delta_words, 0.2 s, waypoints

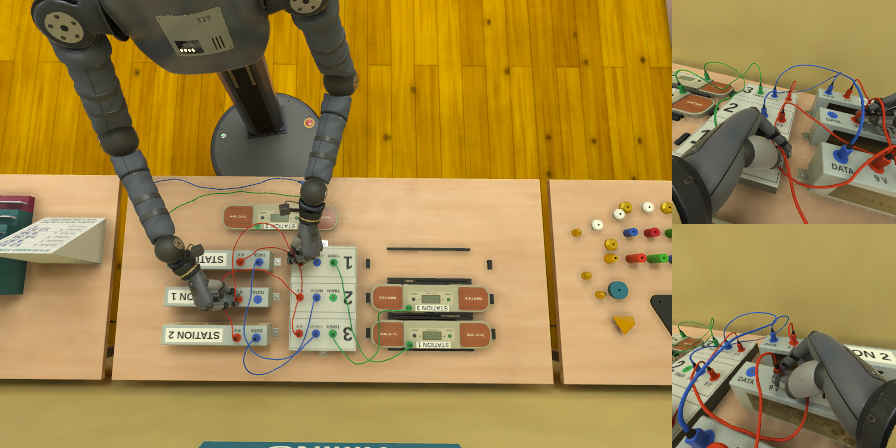R -280 1156 -31, 70 70 -15, -1 -20 -98, 0, tips 19 37 124, 16 57 127, 7 45 62, -10 43 55, -22 42 50. L -129 1179 80, -59 71 -39, -49 6 87, 0, tips 12 -43 124, 17 -50 125, 7 -45 63, -10 -43 56, -22 -41 51. Base. Camera 1261, 0 99 15, 100 0 0

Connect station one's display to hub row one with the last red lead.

R down 4 away 3 tipaway 1 tipleft 1 open 1t500529486i506466483m500500500r500500500l501500500 L down 1 near 2 tipaway 0t506475488i505525487m500500501r500500500l500500500
